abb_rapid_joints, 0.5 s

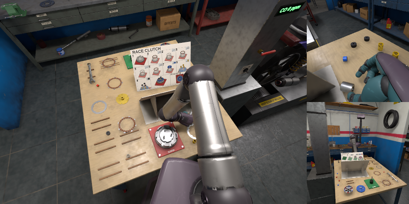R joints -26 78 13 93 92 -66 45, 506 106 46, 65 -12 -75, -19 -98 0, 22, tips 15 21 124, 15 72 126, 7 44 74, -10 40 66, -22 39 60. Torso joints 882. Base. Camera 8 179 913, 50 18 -85, 34 -94 0
MoveAbsJ [-25.6,78.2,13.4,93.0,92.2,-66.2,45.2], vmax, fine, tool0;
g_MoveTo 21.6;
Set_thumb [15.0,21.5,124.5];
Set_index [14.9,72.3,125.6];
Set_middle [6.5,43.9,74.3];
Set_ring [-9.8,40.0,65.8];
Set_little [-21.6,38.9,59.8];
Set_torso [881.7];
Set_base [0.0,0.0,0.0];

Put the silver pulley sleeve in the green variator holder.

MoveAbsJ [-24.6,83.1,12.2,86.4,90.9,-64.6,43.2], vmax, fine, tool0;
g_MoveTo 9.9;
Set_thumb [15.1,29.8,124.5];
Set_index [14.9,63.5,125.7];
Set_middle [6.5,43.9,73.8];
Set_ring [-9.8,40.0,65.9];
Set_little [-21.4,38.9,59.0];
